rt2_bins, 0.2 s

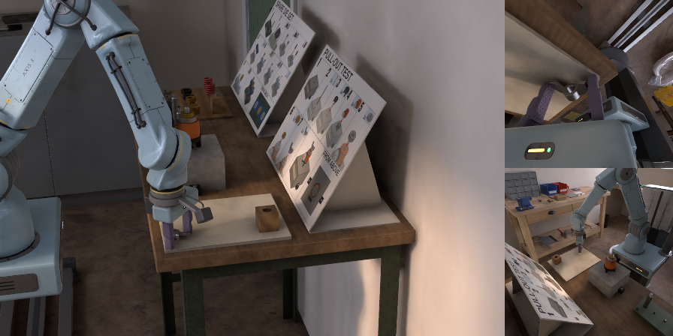R 408 -213 20, 0 0 -100, -61 -79 0, 55. Camera 308 -1646 801, 16 90 -40, 98 -19 -2

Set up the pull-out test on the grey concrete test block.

0 128 129 132 128 128 128 93
